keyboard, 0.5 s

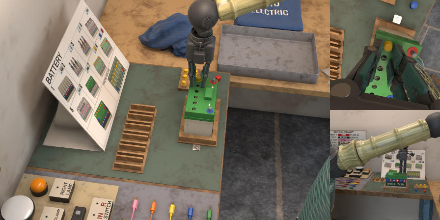R 119 986 1143, 0 100 0, 99 0 -15, 19. Camera 1133, 1 70 71, 100 -2 0

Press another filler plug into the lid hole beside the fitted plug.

> a1 r21 w5 z13
